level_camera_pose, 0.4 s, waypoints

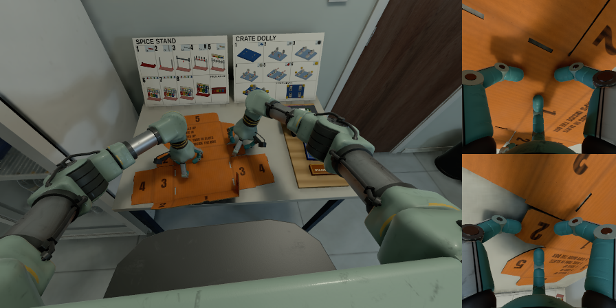R 26 666 516, -28 96 -5, -94 -29 -17, 51, tips 0 -36 135, 28 16 134, -28 16 134. L -175 680 431, 0 100 0, -91 0 41, 49, tips 0 33 133, 29 -16 133, -27 -18 133. Base. Head -6 54. Camera 683, 0 81 59, 100 0 0
R506666379472596495406471483051t500500500i500500500m500500500 L456670358500600500409500541049t500500500i500500500m500500500 B500500500 E500500

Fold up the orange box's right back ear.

R499655378448585491416447486047t500506498 L456674357500600500409500541061t500502502i508494507m496499503
